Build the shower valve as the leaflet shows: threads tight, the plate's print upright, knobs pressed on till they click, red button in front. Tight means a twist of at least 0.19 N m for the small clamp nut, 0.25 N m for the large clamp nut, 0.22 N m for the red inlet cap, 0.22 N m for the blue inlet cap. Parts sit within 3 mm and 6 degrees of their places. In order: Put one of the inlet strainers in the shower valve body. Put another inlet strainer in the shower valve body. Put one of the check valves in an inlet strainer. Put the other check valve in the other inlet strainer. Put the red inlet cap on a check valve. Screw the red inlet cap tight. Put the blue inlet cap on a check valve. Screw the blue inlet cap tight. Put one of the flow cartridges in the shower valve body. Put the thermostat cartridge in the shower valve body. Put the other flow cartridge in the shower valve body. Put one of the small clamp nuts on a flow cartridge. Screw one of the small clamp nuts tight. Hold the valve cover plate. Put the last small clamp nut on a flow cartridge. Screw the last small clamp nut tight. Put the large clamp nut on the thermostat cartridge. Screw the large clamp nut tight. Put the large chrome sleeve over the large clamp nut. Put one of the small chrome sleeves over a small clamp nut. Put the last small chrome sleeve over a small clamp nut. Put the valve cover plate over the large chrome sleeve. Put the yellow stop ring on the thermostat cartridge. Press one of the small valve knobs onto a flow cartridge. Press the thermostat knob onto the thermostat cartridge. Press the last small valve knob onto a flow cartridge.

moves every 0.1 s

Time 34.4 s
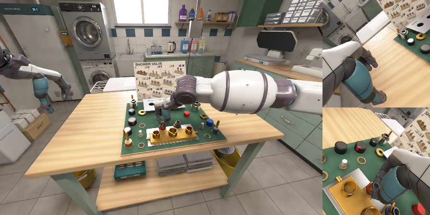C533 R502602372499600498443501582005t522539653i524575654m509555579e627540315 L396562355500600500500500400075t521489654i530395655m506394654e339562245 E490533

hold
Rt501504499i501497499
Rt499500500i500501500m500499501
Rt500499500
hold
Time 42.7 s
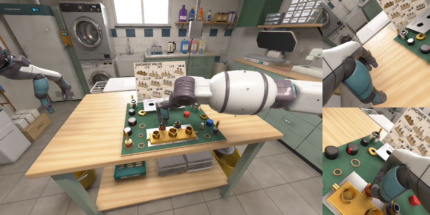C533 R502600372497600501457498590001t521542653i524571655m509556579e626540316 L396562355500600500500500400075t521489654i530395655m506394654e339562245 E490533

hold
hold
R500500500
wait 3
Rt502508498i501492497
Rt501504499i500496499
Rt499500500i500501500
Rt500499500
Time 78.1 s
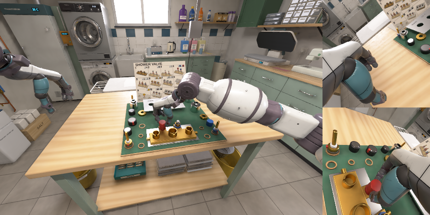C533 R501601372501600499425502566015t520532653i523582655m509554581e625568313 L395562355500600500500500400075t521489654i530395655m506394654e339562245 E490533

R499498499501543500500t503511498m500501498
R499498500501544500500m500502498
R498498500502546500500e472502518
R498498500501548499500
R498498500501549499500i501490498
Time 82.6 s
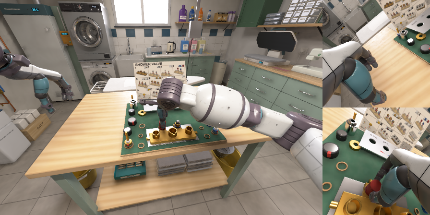C533 R502601372499600499511501599017t520531653i523582655m509556579e612571320 L395562355500600500500500400075t521489654i530395655m506394654e339562245 E490533

R497499500500547498500t501504499i500497499m500501500e452498525
R496499500500534498500t500501500i500501500m500499501e467477521
R497499500500522498500t501500500e482459517
R500499500500507498500t501499500e495462509
R500499500500488498500t501499500i500501500
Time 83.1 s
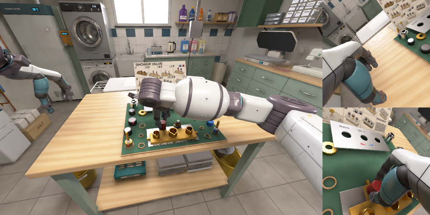C533 R501601372501600500550500587019t520530653i523584655m509555579e599560329 L396562355500600500500500400075t521489654i530395655m506394654e340562245 E490533

R501499500500466499500t500498500e533487487
R501500499499452500500t500495500i499505500m500499501
R502498499500450501500i499505500m500499507
R502499500500452502500t501497500m500498509
R501499500500454502500t501500500m500499509
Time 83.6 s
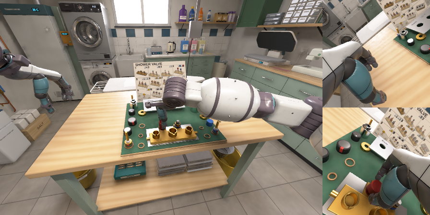C533 R501601372503600500469501595025t521526653i522589655m509553587e618556320 L395562355500600500500500400075t521489654i530395655m506394654e339562245 E490533

R500499500500456502500m499501507
R501499500499458502500
R502499501499461502500m500501502
R501500501499462502500m500500502
R501501501499462501500m500500501
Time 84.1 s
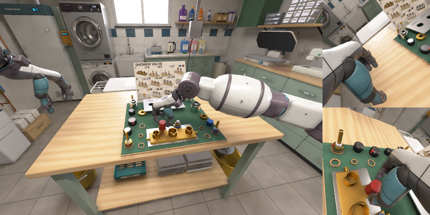C533 R501601371502600500412502547025t521526653i522590655m509554592e627557314 L395562355500600500500500400075t521489654i530395655m506394654e339562245 E490533

R500500502499463501500e493502505
R500500502499463501500
R500500501499460500500e474528513
R500500500499456500500e462543516
R500502500498455500500t501502500i501495499
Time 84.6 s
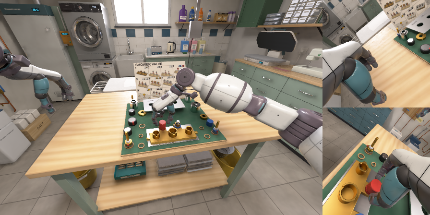C533 R501601372500600501404501473025t521526653i522590655m508554593e617567319 L395562355500600500500500400075t521489654i530395655m506394654e339562245 E490533

R500501501499460499500t500504500i501493500
R499500500499470499500t500504500
R499499499499485499500t500504500i500501500
Rt500503500
R501500500500499499500t500499500i500498499
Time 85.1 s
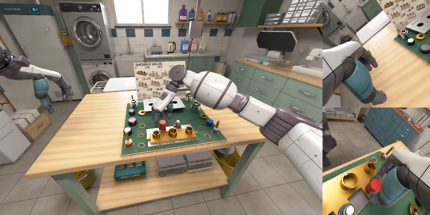C533 R501601372501600500419501441019t521531653i523587655m508554593e605570325 L396562355500600500500500400075t521489654i530395655m506394654e339562245 E490533

Rt501506499i501489499m500500499
R500500500t501515497i502480496m500500496
R500500501500508500500t502524493i504473492
R501500501500527500500t502521494i504477493m500500496
R501499501501542500500t501519495i503480494m500500496
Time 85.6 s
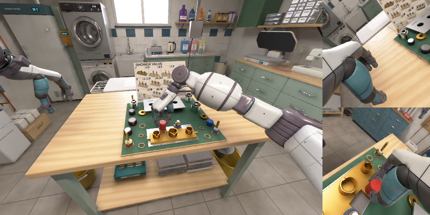C533 R501601372502600499407502464015t522533653i523582655m509554588e609570323 L396562355500600500500500400075t521489654i530395655m506394654e340562245 E490533

R501499501501546501500t501516496i503482495m500500496e538495479
R501499500501545501500t501514497i502484496m500500496
R501499500501543501500t501512497i502486496m500500496
R500499500501541501500t500510498i501488497m500500496
R500498499502541501500t500509498i501489498m500500496e512502491
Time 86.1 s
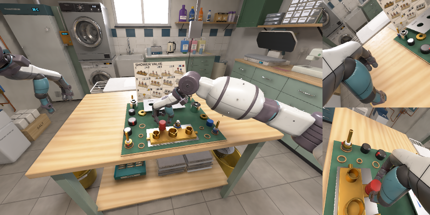C533 R501601372502600499410503543016t521531653i523582655m509554582e624567314 L396562355500600500500500400075t521489654i530395655m506394654e339562245 E490533

R500498499502541501500i501490498m500501497
R500498500501541501500t501509498
R499498500501542500500t502508499i501491498m500501499
R499499500501544500500t502507499i501492498m500501499
R499499500501547500500t502506499i501493498e471503518
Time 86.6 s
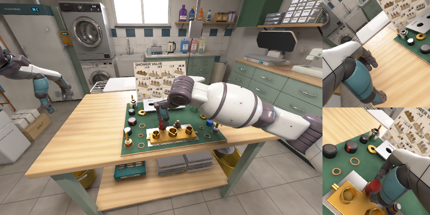C533 R501601372500600498469501595018t521531653i523582655m509556579e621570315 L396562355500600500500500400075t521489654i530395655m506394654e339562245 E490533

R499499500501549499500i501494499m500500501
R498499500501549498500i501495499e454504525
R497499499501547498500t501505499i500496499e455490526
R497499500501539498500t501501500i500499500m500500499e463475524
R498499500500528498500t501499500i500500499e474466519
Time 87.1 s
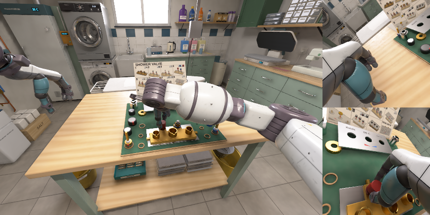C533 R501601372499600500548500588019t520530653i523583655m509556579e602567327 L396562355500600500500500400075t521489654i530395655m506394654e340562245 E490533

R499499500500512498500i500501500e489473510
R499499500500494498500t500499500
R500500499500471499500t500498500i500501500
R501499499499453500500t500496500i499503500e546491479
R502499499499447501500t500496500i499505500m500499505
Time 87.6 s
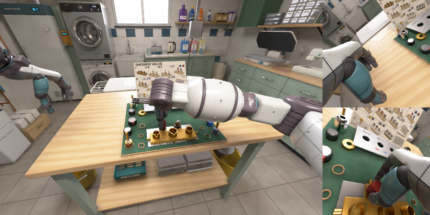C533 R501601372503600499507501600023t520527653i522586655m509556579e609558325 L395562355500600500500500400075t521489654i530395655m506394654e339562245 E490533

R502499499500448502500t501498500m500500507e549494472
R501500500500452502500i500503500m500500507
R500499500500455502500m500500508
R500500500499458502500m500500503
R501500501499461502500m500500503e514498490
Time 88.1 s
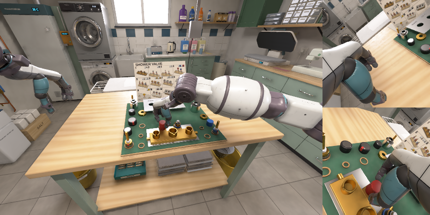C533 R501601371503600500429502570026t521526653i522590655m509555589e626556315 L396562355500600500500500400075t521489654i530395655m506394654e339562245 E490533

R501500501499462502500m500500503
R501500501499462502500m500500503
R501500501499463501500
R500500501499463501500m500500502
R500500501499460500500e475526513
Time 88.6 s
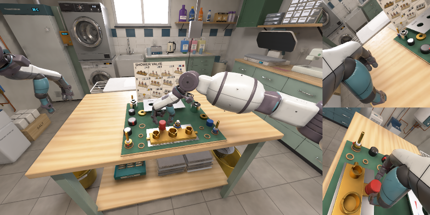C533 R501600372501600501400501507026t521526653i522590655m509555592e624558316 L396562355500600500500500400075t521489654i530395655m506394654e339562245 E490533

R500501501499456500500e463540516
R500502500498455500500t500503500i500496500
R499501500498460499500t500506500i500493500
R499500500499471499500t500509500i501490500
R499500500499486499500t500510500i501494500
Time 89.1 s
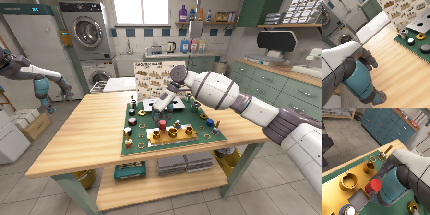C533 R501601372500600500418500443017t522532653i522585655m509554593e607569324 L396562355500600500500500400075t521489654i530395655m506394654e340562245 E490533

R500500500500499499500t500503499i501495498m500500499
R501500500500506499500t501511497i502486496m500500496
R501500499500513500500t502521493i504477492
R501499500500525500500t503522493i504475492m500500496
R501499500500533500500t504524493i504474492m500500496
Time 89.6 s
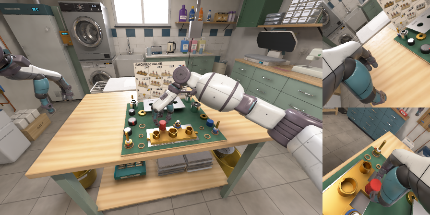C533 R501601372502600500406502467015t520533652i523582654m509555588e611570322 L396562355500600500500500400075t521489654i530395655m506394654e340562244 E490533

R501498499500533501500m500500496e527497485
R501498499501529501500m500500496
R500498499501527501500m500500496
R500498499501526501500
R500498499501526501500m500500496e515494491
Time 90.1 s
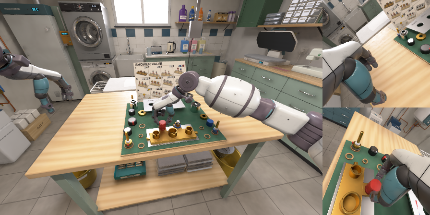C533 R501601372502600499402502520015t520533653i523582654m509555583e622568315 L396562355500600500500500400075t521489654i530395655m506394654e339562245 E490533

R500498499501527501500
R499498498501527501500
R499497498501526501500t505525493m500501498
R499497499500526500500
R498497499500527500500e500498501
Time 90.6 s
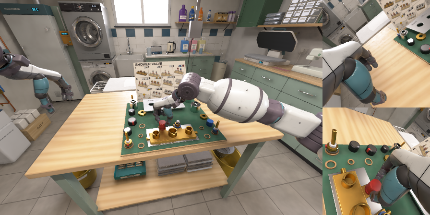C533 R502601372501600499424502565015t520533653i523581654m509556579e626566313 L396562355500600500500500400075t521489654i530395655m506394654e339562245 E490533

R498497499501527500500
R498497498501526500500
R498497498501526500500
R497497499501526500500e486500510
R497497499501527500500
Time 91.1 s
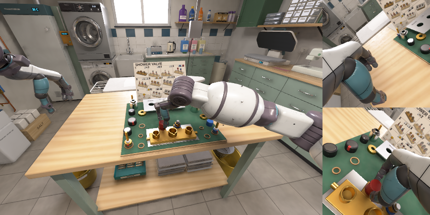C533 R502601372501600499464501593016t519532653i523581654m509556579e622567315 L395562355500600500500500400075t521489654i530395655m506394654e339562245 E490533

R497497499501527500500t507525493i504477493
R497497500501526499500e477501514
R497498500500526499500
R496498500500527500500
R496498500501527500500e471502515
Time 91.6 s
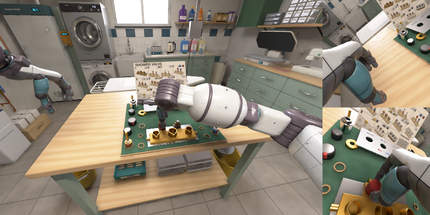C533 R502602372500600499513501599016t519532653i523581655m509556579e611570322 L395562355500600500500500400075t521489654i530395655m506394654e339562245 E490533

R496498501501527499500e472492517
R496498501500527499500e474483517
R496498501500527499500t510525493e473481516
R496498501500522499500e478482513
R497498502500512499500e487488508
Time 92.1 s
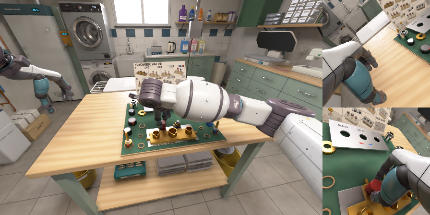C533 R502601371501600500554500584015t517533653i524581655m509556579e599563329 L395562355500600500500500400075t521489654i530395655m506394654e339562245 E490533

R497498502t512526493
hold
hold
R497499502500505500500e495486504
R497499502500509500500t513526493e491475507
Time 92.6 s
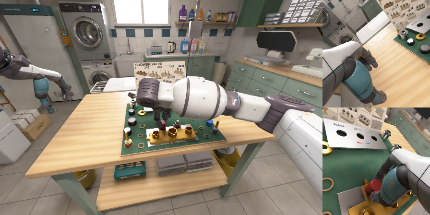C533 R502601372501600500559499581016t517532653i524581655m509556579e597559330 L395562355500600500500500400075t521489654i530395655m506394654e339562245 E490533

R497499502500507500500
hold
R497498502
Rt514526492i502477493
R497499502501502501500e498495501
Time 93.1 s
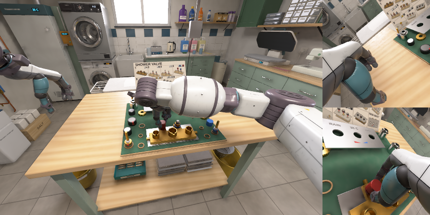C533 R502601371501600499562500578016t518532653i523582655m509556579e596555331 L395562355500600500500500400075t521489654i530395655m506394654e339562245 E490533

R497499502501506501500e495486503
R497499502500509500500e491481505
R497499502500507500500
hold
Rt514526492
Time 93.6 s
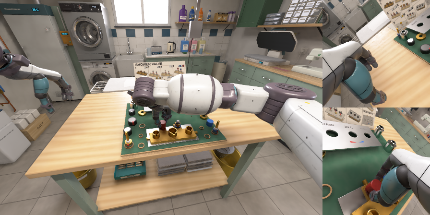C533 R502601371501600500569499572015t520533653i523582655m509556579e595550332 L396562355500600500500500400075t521489654i530395655m506394654e339562245 E490533

hold
R500500500500500500500
hold
R499500501
hold
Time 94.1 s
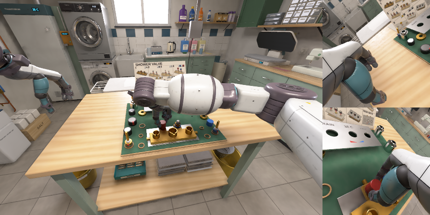C533 R502601371502600500568499573015t523533653i523582655m509556579e595550332 L396562355500600500500500400075t521489654i530395655m506394654e339562245 E490533

R500500500500500500500
Rt508525492
hold
hold
R500500500500500500500
hold
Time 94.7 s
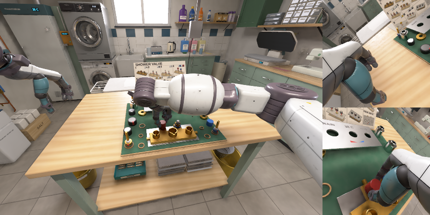C533 R502601371502600500568499574015t525533653i523582655m509556579e595550332 L396562355500600500500500400075t521489654i530395655m506394654e339562245 E490533

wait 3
Rt503514497i501487497
Rt500501500i500499500
Rt500499500i500501500
hold
Rt501500500
Rt501500500i500501500
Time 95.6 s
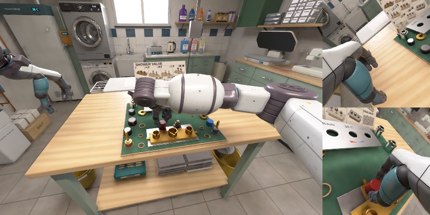C533 R502601371502600500568499573019t524530653i523584655m509556579e595550332 L396562355500600500500500400075t521489654i530395655m506394654e339562245 E490533

Rt501496500i500504500
Rt499494499i499507499m500499506
Rt497494500m500500507
Rt497498500i499502500m500500507
Rt498501500m500500507
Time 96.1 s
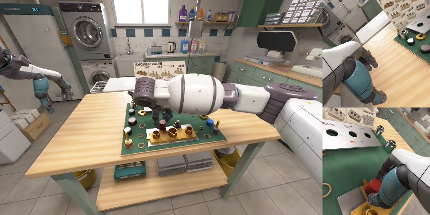C533 R502601371502600500568499573028t522525653i522591655m509555586e595550332 L396562355500600500500500400075t521489654i530395655m506394654e339562245 E490533

Rt499502500i500499500m500499506
Rm500499505
Rm500500503
hold
R499499501500499500500
R497498502500496500500e502491500
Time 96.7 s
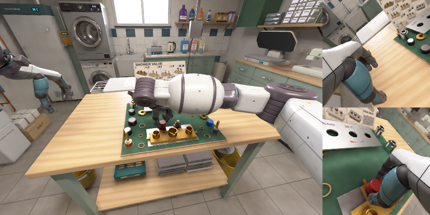C533 R502601371502600500568499574025t522526653i522590654m509555592e595550332 L396562355500600500500500400075t521489654i530395655m506394654e339562245 E490533

R496498503500486501500e510480497
R498498502500470501500e526479490
R501498500500459501500
R502499499499453501500
R502499499500451501500
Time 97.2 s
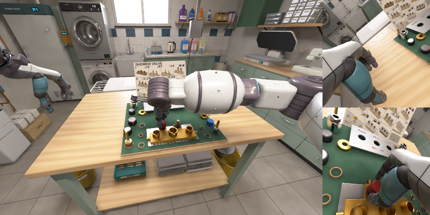C533 R501600372502600499517500599025t522526653i522590654m509555592e609543326 L396561355500600500500500400075t521489654i530395655m506394654e339562245 E490533

R501500500500451502500
R501500500500453502500
R501500500500457502500e530501479
R501499500499460502500
R501499501499462502500
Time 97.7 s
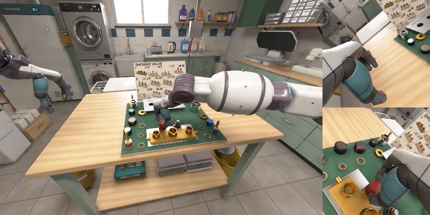C533 R501600372503600500437502578025t522526653i522590654m509555592e626544315 L395562355500600500500500400075t521489654i530395655m506394654e339562245 E490533

R501501501499464502500
R501501501499466502500
R501500501499466501500
R500500501499465501500
R500500501499464501500e485527509
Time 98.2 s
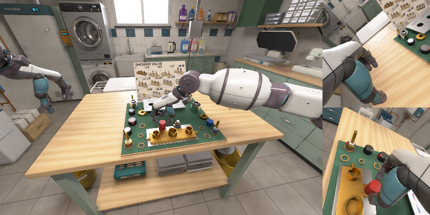C533 R501600372501600501402501522025t522526653i522590654m509555592e626548315 L396562355500600500500500400075t521489654i530395655m506394654e339562245 E490533

R501502501499461500500e474541514
R500502501498456499500
R500502501498458499500t500503500i501497500
R499500500499463500500t500507500i501493500
R499501499499476499500t500510500i501490500
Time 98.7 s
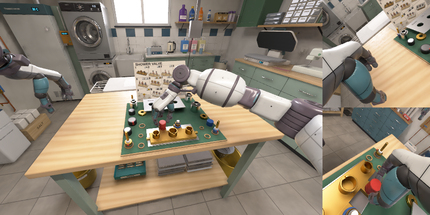C533 R501600372500600501414500450021t522529653i523587655m509555592e611561324 L396562355500600500500500400075t521489654i530395655m506394654e340562245 E490533

R500500499499490499500t500501500i500499500
Rt500508498i501492498m500500499
R501500500t501519494i503481494m500499496
Rt502527491i504473491
R500499500500508499500t503525492m500500496
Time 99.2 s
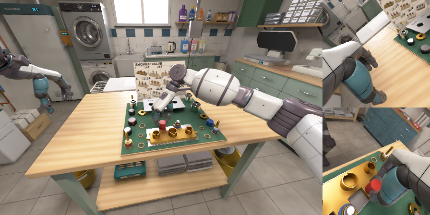C533 R501600372501600500418500442014t521534652i523583654m509554589e608561325 L396562355500600500500500400075t521489654i530395655m506394654e339562245 E490533

R500499500500519500500t503526492i505473491m500500496
R500499500501525500500m500500496e523496488
R500499501501526500500i504474492m500500496
R500499501501526501500t508526492m500500496
R500498501501527501500
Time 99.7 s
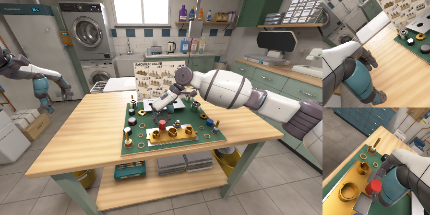C533 R501600371502600500402502480014t516534652i525582654m509554583e618560320 L396562355500600500500500400075t521489654i530395655m506394654e339562245 E490533

R500498501501522501500t511527492m500500496e518493489
R500498501501515501500
R500498501500511501500
R500500500500496500500t513527492m500502499
hold
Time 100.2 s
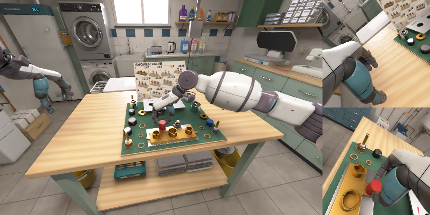C533 R501601371501600499400501500014t515534652i525582654m509555579e622559317 L396562355500600500500500400075t521489654i530395655m506394654e339562245 E490533

Rt514528492m500501499
hold
R500500500
Rt508516496i501486496
Rt500502500i500499500
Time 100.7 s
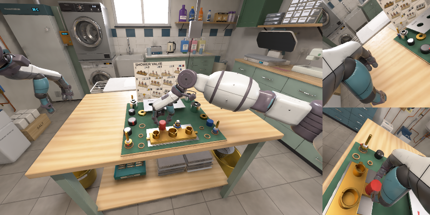C533 R501601371501600500400501497015t517533653i525582654m509556578e621559318 L396562355500600500500500400075t521489654i530395655m506394654e339562245 E490533

Rt499500500i500501500
Rt500499500
Ri500501500
Rt501499500
Rt501496500i499504500
Rt503494500i498507500m500499506
